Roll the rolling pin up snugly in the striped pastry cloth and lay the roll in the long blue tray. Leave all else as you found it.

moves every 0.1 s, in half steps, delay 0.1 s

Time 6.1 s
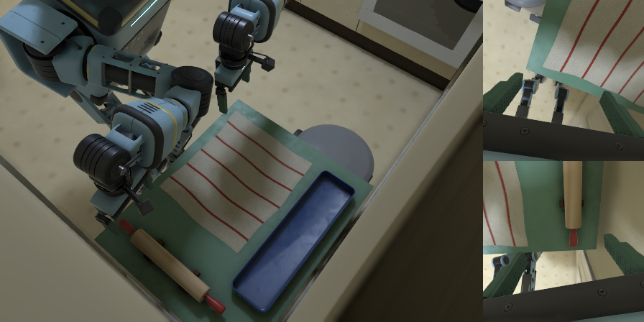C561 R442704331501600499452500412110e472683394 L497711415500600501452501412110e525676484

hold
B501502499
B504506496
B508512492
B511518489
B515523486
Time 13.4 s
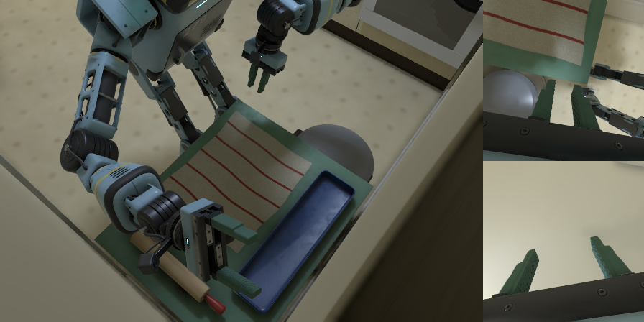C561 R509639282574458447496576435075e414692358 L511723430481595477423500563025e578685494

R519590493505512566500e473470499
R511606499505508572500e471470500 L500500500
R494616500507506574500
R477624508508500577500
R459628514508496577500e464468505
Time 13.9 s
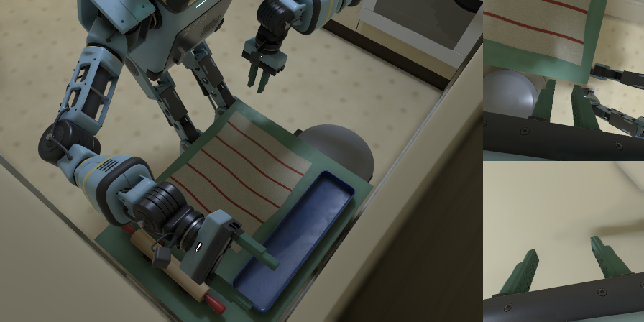C561 R510665281580507440449561439075e408686358 L511723430481595477423500563025e578685494

R442630522510492577500e463468507
R428628528515490574500e467474508
R417620538518486571500e469478508
R409612544519484567500e468482510
R406596549521482561500e470484511
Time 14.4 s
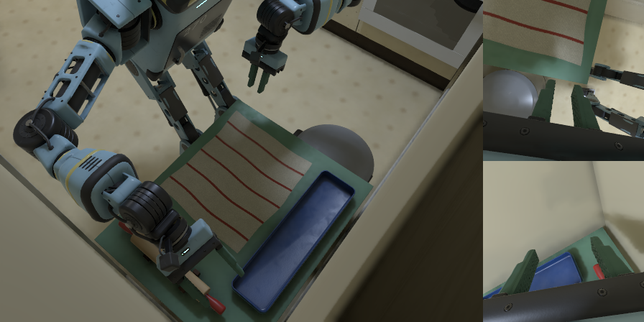C561 R489703290556568453425518437075e397678361 L511723430481595477423500563025e578685494

R407584552523480554500e472486511
R412570551523480546500e477492510
R420558551523482539500e479492509
R432546546520484532500e483494508
R445532537518488526500e488496505
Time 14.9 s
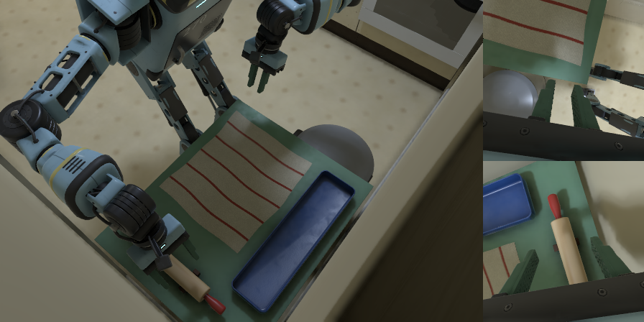C561 R465721303528593476433501426075e390675364 L511723430481595477423500563025e578685494

R459522530514490518500e493496502
R474514520509494513500e495498503
R487506509
R498502501
R500502500502500501500
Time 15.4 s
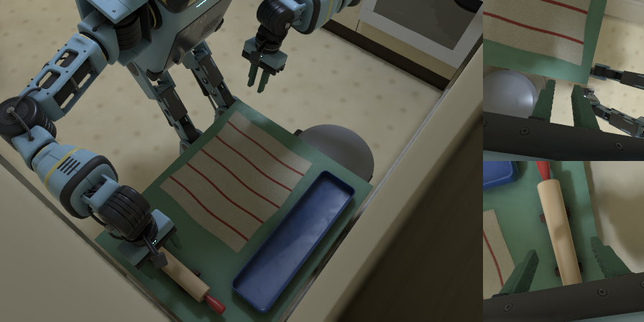C561 R459724308519597484437500422075e388674365 L511723430481595477423500563025e578685494

hold
hold
hold
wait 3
R503528503498498499503
R504556507498496499500
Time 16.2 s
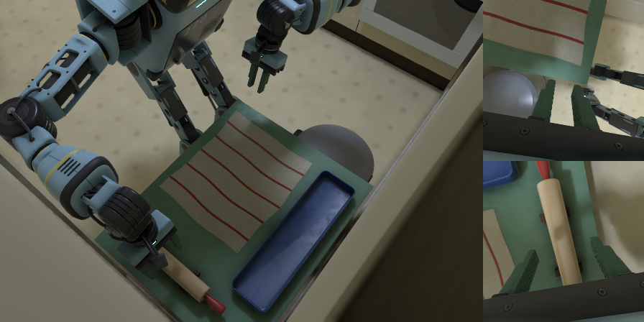C561 R459725308519597484437500422075e388675364 L511723430481595477423500563025e578685494

R503562505500496500500
R501552502
R499546502500500500503
R499542502500500500495
R500526500
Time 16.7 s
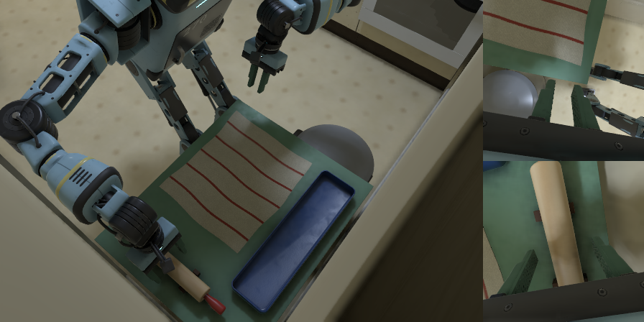C561 R460740309519597485439500421078e389677364 L511723430481595477423500563025e578685494

hold
hold
R500498500500500500460
R500498500500500500460
R500500500500500500460
